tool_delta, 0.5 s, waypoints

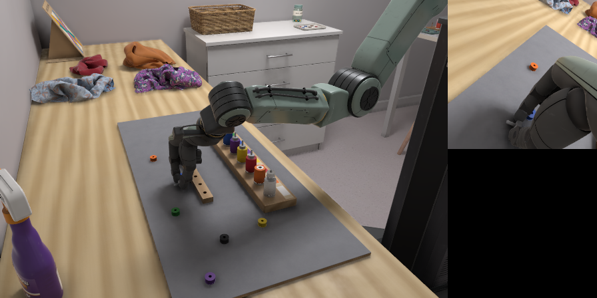R -102 482 725, -15 99 -8, -51 -1 86, 1, tips 19 41 148, 22 70 150, 8 52 80, -13 49 71. Camera 512, 0 48 88, 100 0 0

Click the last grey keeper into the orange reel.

R508495489508501457499t501510497i501491497m500501495r500502496
